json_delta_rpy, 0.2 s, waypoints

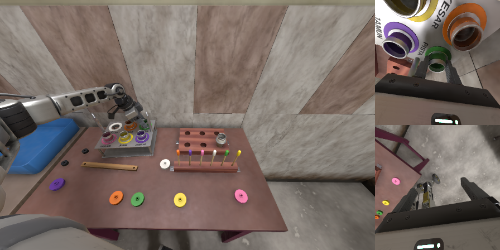R 270 -400 1053, 0 0 -100, -34 -94 0, 110. L 527 380 902, 21 -27 -94, 79 62 0, 39. Base. Camera 119 23 1341, 70 21 -68, 28 -96 0

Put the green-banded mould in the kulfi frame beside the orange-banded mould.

{"right": {"position": {"x": 0.1, "y": 0.1, "z": 0.0}}, "left": {"position": {"x": -1.0, "y": -0.3, "z": -1.0}, "grip": 0.47}}
